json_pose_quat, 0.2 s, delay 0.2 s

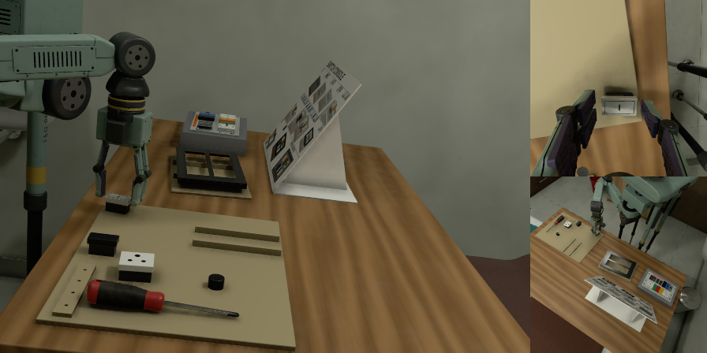R 444 -120 49, 0 0 -100, -99 -11 0, 58. Base. Camera 939 -1144 454, -21 93 -29, 96 26 14
{"arm": {"position": [0.444, -0.120, 0.049], "rotation": [0.001, 0.743, -0.669, 0.002], "gripper": 0.058}, "base": [0.000, 0.000, 0.000]}

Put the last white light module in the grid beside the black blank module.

{"arm": {"gripper": 0.033}}
